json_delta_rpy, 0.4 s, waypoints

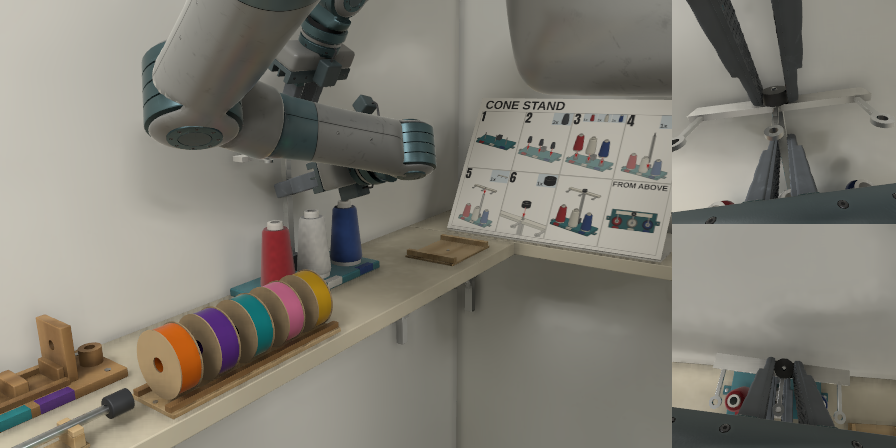R 695 -62 238, 50 7 -86, 15 -99 0, 26. L 698 -62 156, 93 18 -31, 19 -98 0, 12. Base. Camera -198 538 365, 76 -60 -25, -62 -78 -4

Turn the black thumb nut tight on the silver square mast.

{"right": {"position": {"x": -0.3, "y": -0.2, "z": -0.1}, "rotation": {"roll": 0.0, "pitch": 0.1, "yaw": -0.5}, "grip": 0.30}, "left": {"position": {"x": -0.3, "y": 0.0, "z": 0.0}, "rotation": {"roll": -0.1, "pitch": 0.1, "yaw": 0.4}, "grip": 0.00}, "base": {"forward": 0.0, "left": -0.1, "turn_left": 0.0}}
